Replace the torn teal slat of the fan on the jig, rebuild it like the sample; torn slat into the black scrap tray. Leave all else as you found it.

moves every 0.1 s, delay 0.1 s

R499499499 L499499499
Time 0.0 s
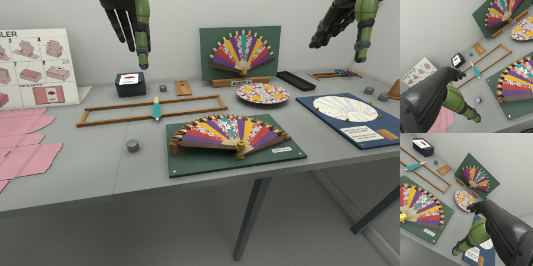C538 R572520348500600500480500598096t515488623i521606624m504606625r487607622l472604602e612520279 L472520342500600500521500402096t515512623i521394624m504394625r487393622l472396602e420503277 E487538

R499496499 L499496499
R499490498e500492500 L499491498e501492500
R499486498e501487499 L499486498e500486500
R499487498e502488499 L499487498e499487500
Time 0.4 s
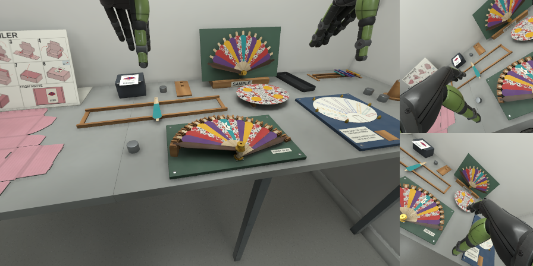C538 R571519348500600500480500598096t515488623i521606624m504606625r487607622l472604602e612520279 L472519342500600500521500402096t515512623i521394624m504394625r487393622l472396602e420502277 E487538

hold
R499498499
hold
hold
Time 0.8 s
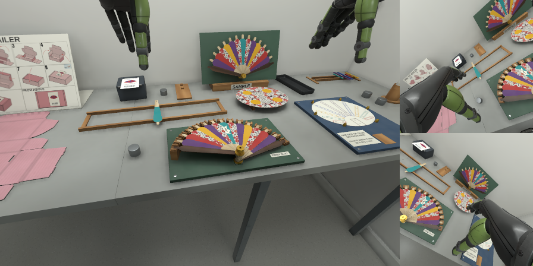C538 R572520348500600499480501598096t515488623i521606624m504606625r487607622l472604602e612520279 L472520342500600500521500402096t515512623i521394624m504394625r487393622l472396602e420503277 E487538

hold
B500498499
B501493498
B502485495
L502499500 B504476492
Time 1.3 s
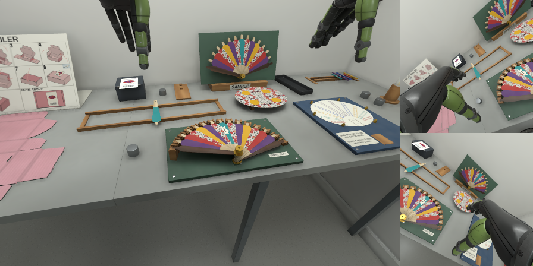C538 R572519348500600500480500598096t515488623i521606624m504606625r487607622l472604602e613520280 L472520342500600500521500402096t515512623i521394624m504394625r487393622l472396602e421503277 E487538

B505468489
B505462487
B506456486
B507451484
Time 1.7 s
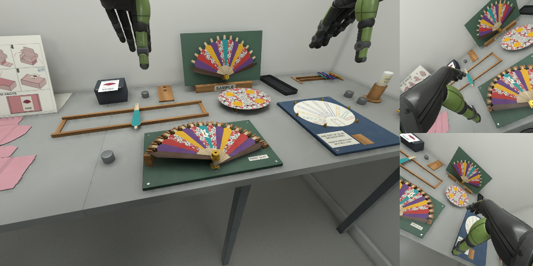C538 R572520348500600499480501598096t515488623i521606624m504606625r487607622l472604602e612520279 L472520342500600500521500402096t515512623i521394624m504394625r487393622l472396602e420503277 E487538

B507447482
B507444481
B507442481
B508441480
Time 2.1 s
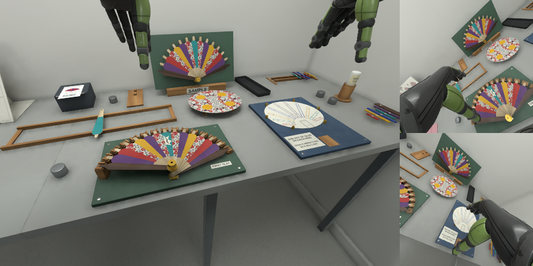C538 R572520348500600499480501598096t515488623i521606624m504606625r487607622l472604602e609520279 L472520342500600500521500402096t515512623i521394624m504394625r487393622l472396602e417503275 E487538

B508441480
B507442481
B507445482
B507448483
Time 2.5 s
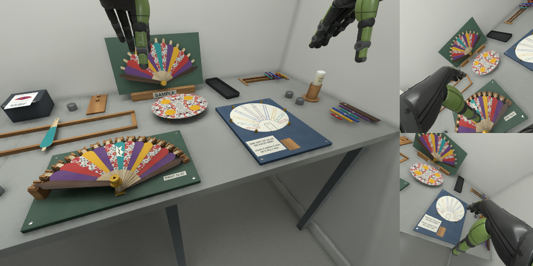C538 R571520348500600499480501598096t515488623i521606624m504606625r487607622l472604602e612520279 L472520342500600500521500402096t515512623i521394624m504394625r487393622l472396602e419503276 E487538

B507453484
B506458486
B505465488
B504472491
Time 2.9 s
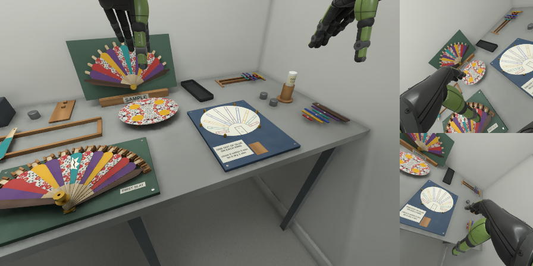C538 R571520347500600499480501598096t515488623i521606624m504606625r487607622l472604602e611520279 L471520342500600500521500402096t515512623i521394624m504394625r487393622l472396602e419503276 E487538

B503479493
B502487496
hold
hold
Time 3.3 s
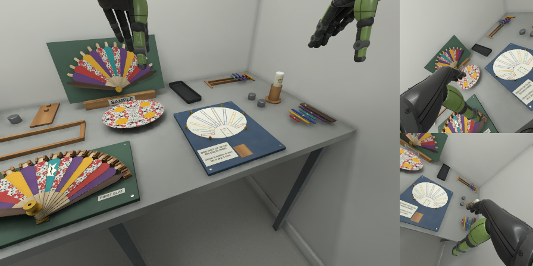C538 R571520347500600499480500598096t515488623i521606624m504606625r487607622l472604602e611520279 L471520342500600500521500402096t515512623i521394624m504394625r487393622l472396602e418503276 E487538

hold
hold
hold
hold
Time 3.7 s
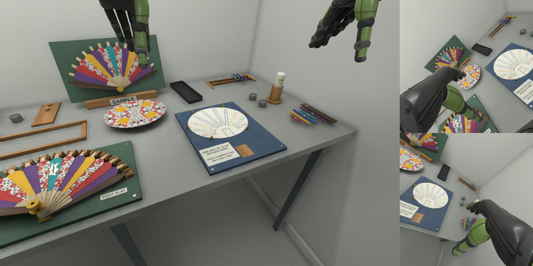C538 R572520348500600499480500598096t515488623i521606624m504606625r487607622l472604602e612520279 L472520342500600500521500402096t515512623i521394624m504394625r487393622l472396602e420503277 E487538

hold
hold
hold
E508500
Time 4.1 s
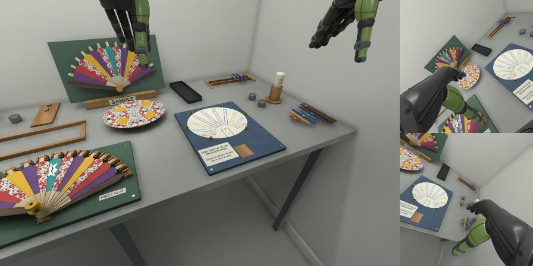C538 R571520348500600499480501598096t515488623i521606624m504606625r487607622l472604602e612520279 L472520342500600500521500402096t515512623i521394624m504394625r487393622l472396602e420503277 E487538

R500499499 L500499499 E531501
E563503
E596504
E618505
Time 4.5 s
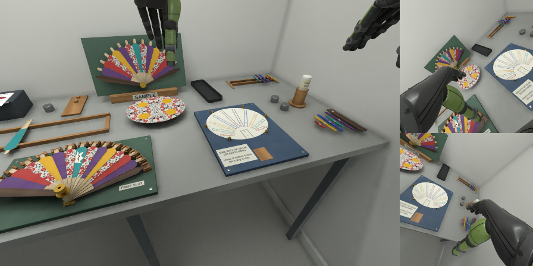C539 R597520329500600500502500600096t515488623i521606624m504606625r487607622l472604602e621520253 L498520345500600500499500400096t515512623i521394624m504394625r487393622l472396602e433502293 E500538

E626505
E618505
E594504
E559502
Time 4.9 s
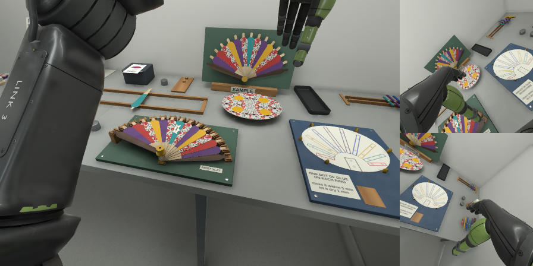C540 R634519267499600500551500586096t515488623i521606624m504606625r487607622l472604602e619519190 L557519330500600500450500414096t515512623i521394624m504394625r487393622l472396602e474502316 E529540

hold
hold
hold
hold
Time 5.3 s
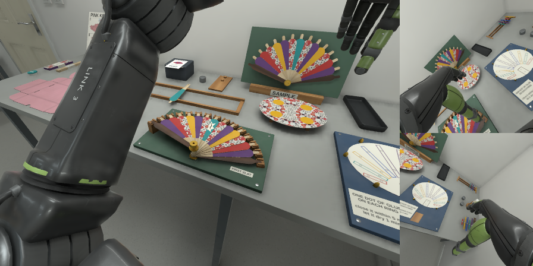C540 R638519253499600500560500580096t515488623i521606624m504606625r487607622l472604602e614519178 L567519324500600500441500419096t515512623i521394624m504394625r487393622l472396602e483502318 E535540

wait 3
Li499500500m500505500r500501500
Li497500500m500529496r500518501l500505503
Li496500500m501554477r501548490l503533506
Li495500500m502554460r502563461l507560489
Lm502533455r502546449l507559460
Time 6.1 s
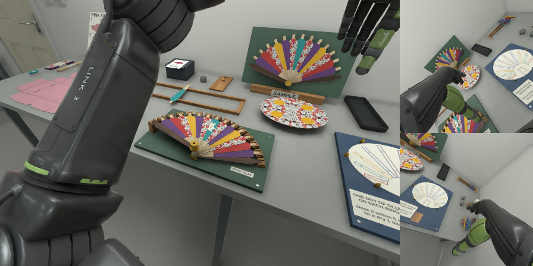C540 R638519253499600500560500580096t515488623i521606624m504606625r487607622l472604602e614519178 L567519324500600500441500419088t515512623i518394624m504423621r488413622l472404607e483502318 E535540

Lm501511470r502519456l502532454
Lr501503479l501507468
Lm500501496l501499491
Lr500500497l501499496
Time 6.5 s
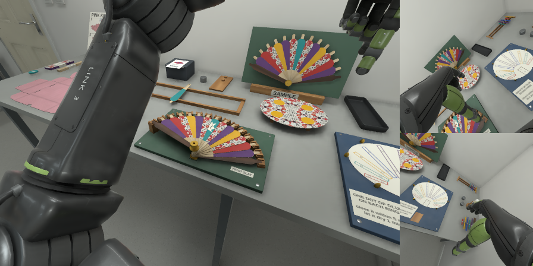C540 R638519253499600500560500580096t515488623i521606624m504606625r487607622l472604602e614519178 L567519324500600500441500419072t515512623i515395624m506456575r490460568l478461563e483502318 E535540

Ll501500498
hold
Ll500500499
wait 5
L491503500500507499500t500497501i500506501
L482508501500514498500t500488502i500517502
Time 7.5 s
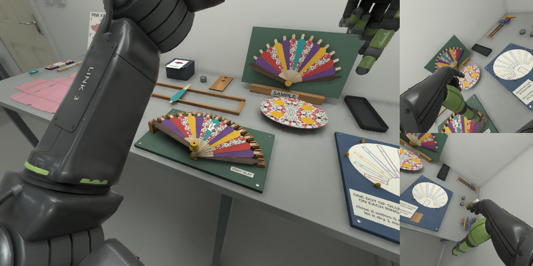C540 R638519253499600500560500580096t515488623i521606624m504606625r487607622l472604602e614519178 L567519324500600500440500420072t515512623i515395624m506457574r490460566l479461560e481503320 E535540

L473513504501521497500t500489501i500517501
L468516505501527497500t500487500i500514500
L465518504501530497500t500491500i500511500
L465518504501531497500t500489500i500513500e455534522
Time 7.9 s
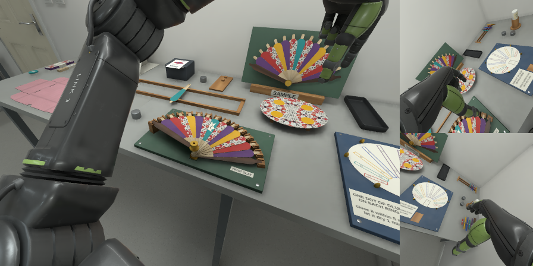C540 R638519254499600500560500580096t515488623i521606624m504606625r487607622l472604602e614519178 L555526325504600501416504445048t515498624i515414625m506457574r490460566l479461560e464514332 E535540

L464519504502532497500t500487500i500512500e456533516
L464519504503532496500t500489500i500510500
L464519504503532496500t500490500i500505500
L463519504503532497500t500491500i500503500
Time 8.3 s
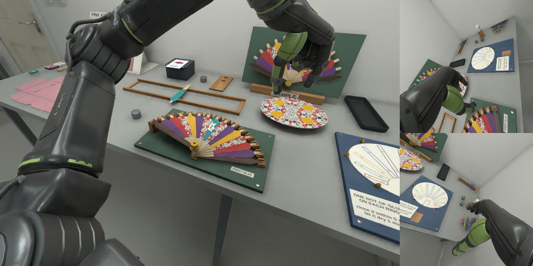C540 R638519253499600500560500580096t515488623i521606624m504606625r487607622l472604602e614519177 L541535327510599502401510490028t515485625i515427625m506457574r490460566l479461560e446529338 E535540

L463519504504532497500t500498499i500505499
L464519505505532497500t501485496i502519495m500500498r500500498l500500498
L464519505505532498500t500497499i500503499m500499500r500501500l500500499
L465519504505532498500t501484497i501512497m500500498r500500498l500500498e480517496
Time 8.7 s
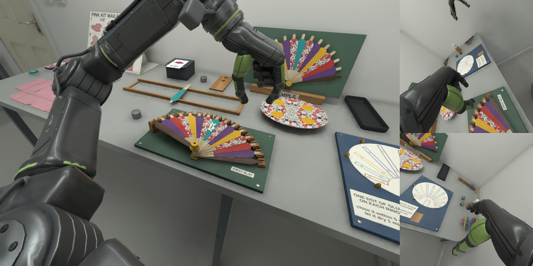C540 R638519253499600500560500580096t515488623i521606624m504606625r487607622l472604602e615519177 L525543330516599502409514538012t516474623i516439623m506457573r490460565l478461559e434542338 E535540

L465521504506532497500t499504502i498489503m500500501r500500501l500500501e484515496
L466522504507531497500i499492502e486515496
L467524504507531498500
L469525504507532498500r500500501
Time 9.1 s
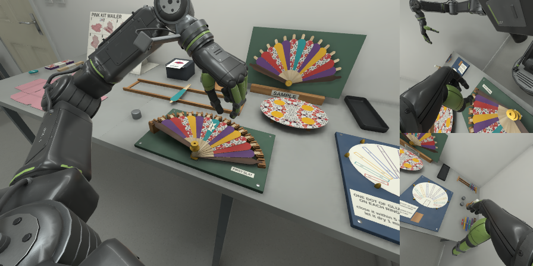C540 R638519253499600500560500580096t515488623i521606624m504606625r487607622l472604602e615519177 L511553332522598502437512577015t515474624i515432625m506457574r490460565l478461559e427549336 E535540

L472528504508531498500
L475529503508529498500
L480524502506523499500
L486517501505517499500
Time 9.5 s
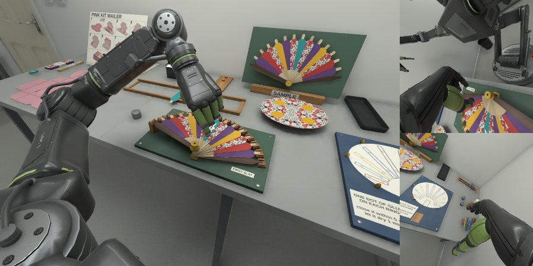C540 R638519253499600500560500580096t515488623i521606624m504606625r487607622l472604602e615519177 L499565333526596502477504597018t515476624i515430625m506457574r490460566l478461560e424554335 E535540

L493510501503510500500
L497504500501504500500
L499501500501501500500
hold
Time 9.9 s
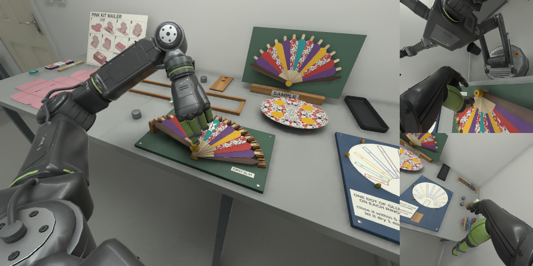C540 R638519253499600500560500580096t515488623i521606624m504606625r487607622l472604602e615519177 L497569334528596502490501599018t515476624i515430625m506457574r490460566l478461560e424555335 E535540

hold
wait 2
L499498499
hold
hold
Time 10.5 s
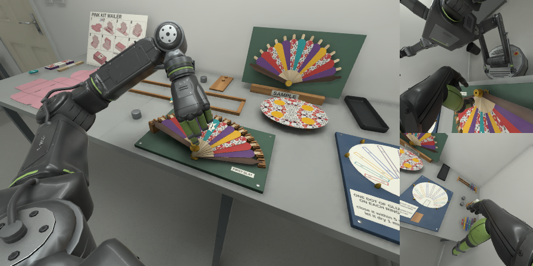C540 R638519253500600500560500580096t515488623i521606624m504606625r487607622l472604602e615519177 L496569334528596503490500599018t515476624i515430625m506457574r490460566l478461560e424555335 E535540

hold
L498500499500501496500t501496500i500502500
L497502500499503490500t501491499i501507499m500500498r500500498l501500498
L496504501499505485500t500496500i500502500m500499500r500500499l501500500
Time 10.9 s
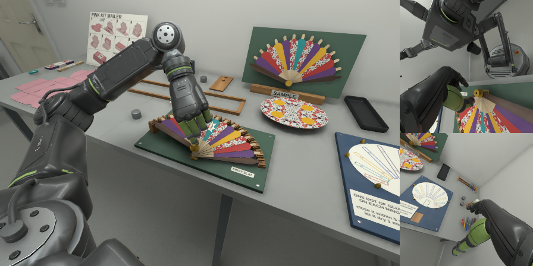C540 R638519253499600500560500580096t515488623i521606624m504606625r487607622l472604602e615519177 L496569334534594502492501600014t515473624i516432625m506457574r490460566l478461559e421556333 E535540

L496505501499506481500t500502500m500500501r500500501e476502486
L496505500500506478500r500500501l500500501e475501484
L495506500500506477500i499499500e475504482
L495507501500506476500t500501500e477503482
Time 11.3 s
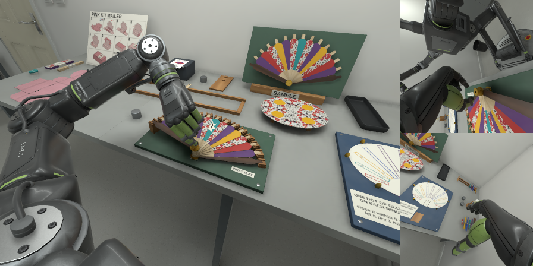C540 R638519253499600500560500580096t515488623i521606624m504606625r487607622l472604602e615519177 L496571334561579496502503600015t515475624i515432625m506457574r490460566l479461560e410557327 E535540

L496508501501506477500e479498483
L497509501502505479500
L498509500501503481500
L499510500500502486500
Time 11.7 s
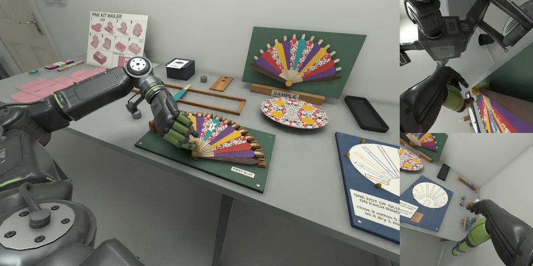C540 R638519253500600500560500580096t515488623i521606624m504606625r487607622l472604602e615519177 L495575334583555492509501600015t515475624i515432625m506457574r490460566l479461560e402556320 E535540

L499509500500501490500
L499505500t500492499i501507499m500500499r500500499l500500499
L500502500500500498500t500497500i500503500m500499500r499500500l501500500
Lt501489498i502510498m500500499r500500499l500500499
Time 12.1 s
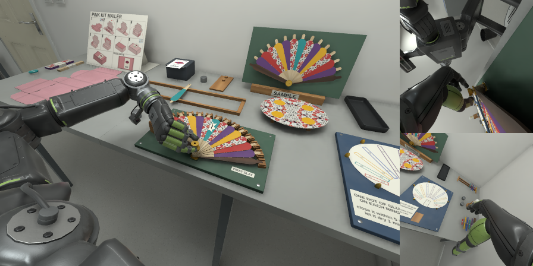C540 R638519253500600500560500580096t515488623i521606624m504606625r487607622l472604602e615519177 L495577334588547491510500599009t515470624i516436625m506457574r490460565l479461559e400556318 E535540

L500499500t501485496i502514496m500500497r500500497l501500497
Lt502480493i503519493
Lt501484494i502516494m500500497r500500497
Lt501485495i502514495m500500497r500500497l501499498
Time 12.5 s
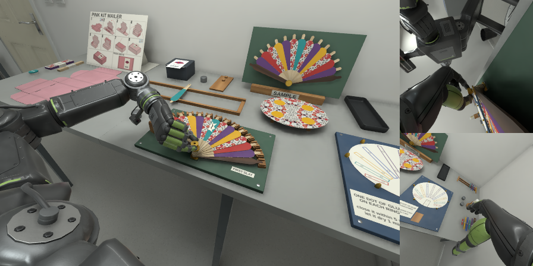C540 R638519253500600500560500580096t515488623i521606624m504606625r487607622l472604602e615519177 L495577335588547491510500599005t515467623i516438624m506457571r490460563l479461556e400556318 E535540

Lt501484495i502517494m500500497l501500498
Lt502479493i504521492m500500497r500500497l500500498
Lm500500497r500500497l500500498
Lm500500497l500500498
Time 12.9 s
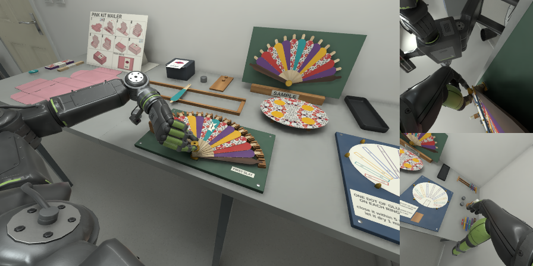C540 R638519253500600500560500580096t515488623i521606624m504606625r487607622l472604602e615519177 L495577334588547491510500599004t516467623i518439625m506456567r490460559l479461554e400556318 E535540

Lt502477491i502524490m500500497r500499498l500499498
Lt503472488i502528487m500500497
Li502529486m500499498l500499499
Lm500499498r500499499l500499499
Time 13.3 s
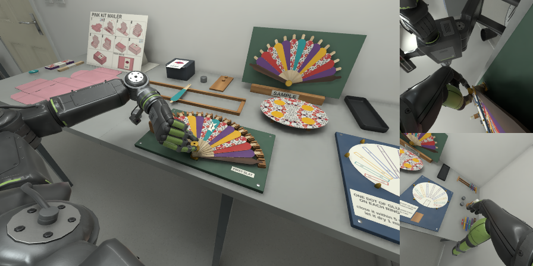C540 R638519253500600500560500580096t515488623i521606624m504606625r487607622l472604602e615519177 L495577334588547491510500599004t516467624i517439625m507456564r490460558l479460552e400556318 E535540

Lt504467485i505532484m500499499
Lt504465483i505534482r499499499l500499499
Lr499499499
Lt505466483i506532483
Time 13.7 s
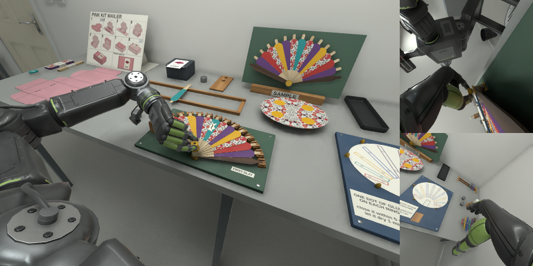C540 R638519253500600500560500580096t515488623i521606624m504606625r487607622l472604602e615519177 L495577335588547491510500599005t515467624i516439624m507455563r490458556l478458551e400556318 E535540

Lt505467484i506531484r500498499
Lt504469485i505530485
Lt504470486i505529486
L500499499500499500500t504470487i505528487
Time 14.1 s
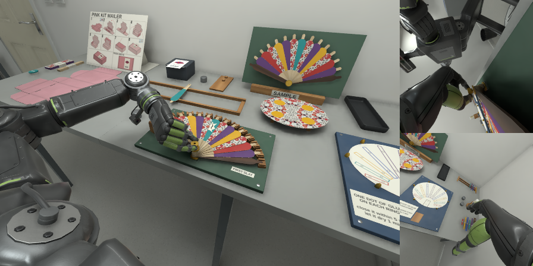C540 R638519253500600500560500580096t515488623i521606624m504606625r487607622l472604602e615519177 L495577335588547491510500599005t515467623i516439625m507455563r490457556l478458551e400556318 E535540

L500499498500495500500t504471488
L499499498500490500500t504472488
L499499497500488500500
L500499497500487500500t504472488i505527487
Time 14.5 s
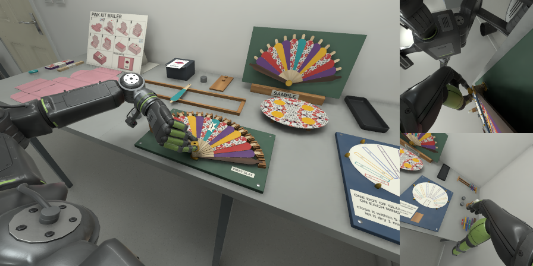C540 R638519253500600500560500580096t515488623i521606624m504606625r487607622l472604602e615519177 L495577334588547502498500600005t515467624i516439625m507455563r490457556l478458551e396552314 E535540

L500499498500487500500
L500499498500488500500t504472488i505526488
L500499498500488500500
L500499498500488500500t505470487i505526488
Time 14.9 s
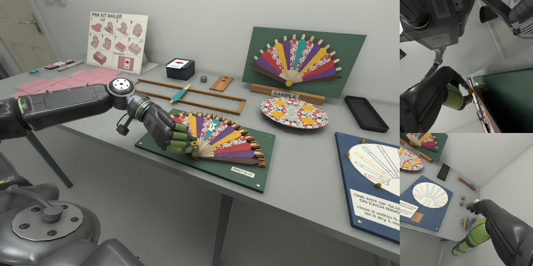C540 R638519253500600500560500580096t515488623i521606624m504606625r487607622l472604602e615519177 L495577334586547518479500598005t515468624i516440624m507455563r490457556l478458551e391546307 E535540

L500499498500487500500e490491483
L500499498500487500500
L500499497500484500500e489493479
L501499497500481500500e489495477
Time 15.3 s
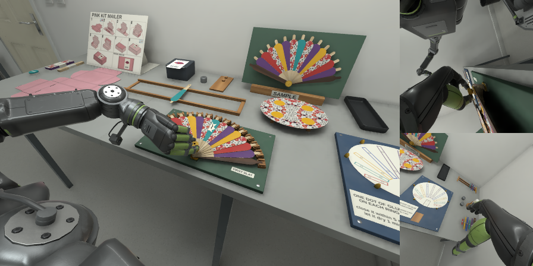C540 R638519253500600500560500580096t515488623i521606624m504606625r487607622l472604602e615520177 L495578334580547536459500591005t515468624i516440624m507455563r490457556l478458551e387542300 E535540

L501499497500479500500e490497477
L501499497500479500500e492497479
L502500497500479500500e493495482
L502500498500481500500
